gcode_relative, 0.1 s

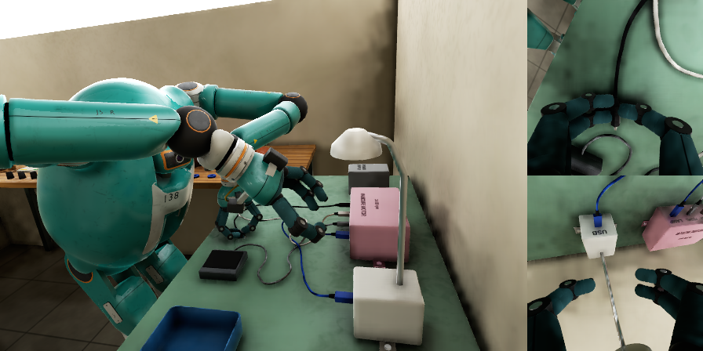R 570 -245 194, 69 31 -65, -23 95 21, 50, tips 0 -34 131, 12 33 132, -12 33 132. L 307 -3 2, 1 -1 -100, 78 63 0, 4, tips 0 11 128, 12 -9 130, -12 -10 130. Base. Camera 664 -723 434, -34 88 -32, 94 33 -9

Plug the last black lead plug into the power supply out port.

T2 G91 G1 X4.2 Y1.0 Z10.1 A0.0 B0.0 C1.0 S0.0
